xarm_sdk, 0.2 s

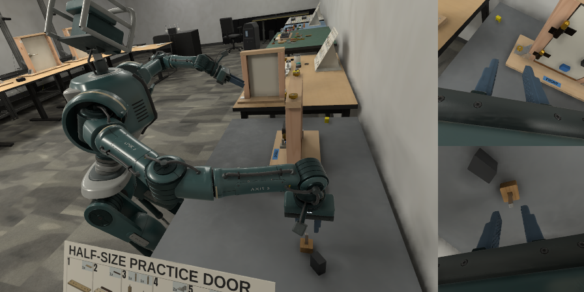R 574 -426 832, 8 23 -97, -94 33 0, 32. L 524 305 1031, 82 -8 -57, -10 -100 1, 39. Base. Camera 384 -916 1378, -1 88 -48, 99 -7 -14
right.set_servo_cartesian([574.5, -425.8, 832.0, 179.8, 14.3, -109.6])
right.set_gripper_position(247)
left.set_servo_cartesian([523.7, 304.9, 1030.7, 179.4, -55.1, -5.1])
left.set_gripper_position(302)
base.move(0.0, 0.0, 0.0)

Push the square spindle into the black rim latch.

right.set_servo_cartesian([575.3, -422.7, 810.0, 179.8, 14.3, -110.1])
base.move(0.0, 0.2, 0.0)
